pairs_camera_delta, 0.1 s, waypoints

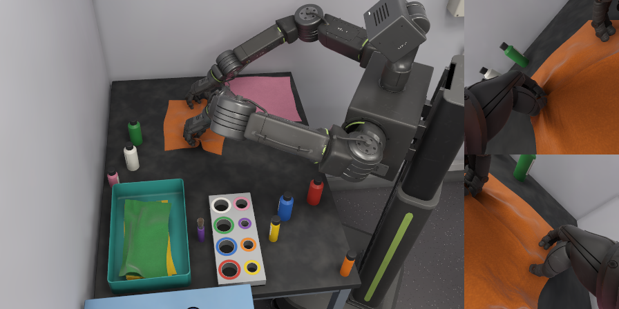R -110 -170 1652, -2 68 73, -100 -4 1, 42, tips 13 16 105, 18 70 105, 3 72 105, -10 46 103, -24 49 92. L -119 -52 1542, -3 68 73, 100 5 0, 0, tips 14 -42 99, 16 -52 105, 4 -47 104, -11 -45 102, -23 -46 92. Base. Camera 1107, 3 -68 -73

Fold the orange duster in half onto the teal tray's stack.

R: position x=-1 y=+2 z=+3 rotation rx=+0.0 ry=+0.2 rz=-0.2 grip=-25 thumb thumb_x=+1 thumb_y=+22 thumb_z=-6 index index_x=+0 index_y=-11 index_z=-1 middle middle_x=+0 middle_y=-6 middle_z=+0 ring ring_x=+0 ring_y=+20 ring_z=-1 little little_x=+0 little_y=+18 little_z=+0 | L: position x=-1 y=+3 z=+3 rotation rx=-0.2 ry=+0.2 rz=-0.3 thumb thumb_x=+3 thumb_y=-20 thumb_z=-13 index index_x=+0 index_y=+21 index_z=-9 middle middle_x=+1 middle_y=+8 middle_z=-4 ring ring_x=+0 ring_y=+0 ring_z=+0 little little_x=+0 little_y=+1 little_z=+0 | base forward=+0 left=+0 turn_left=+0.0
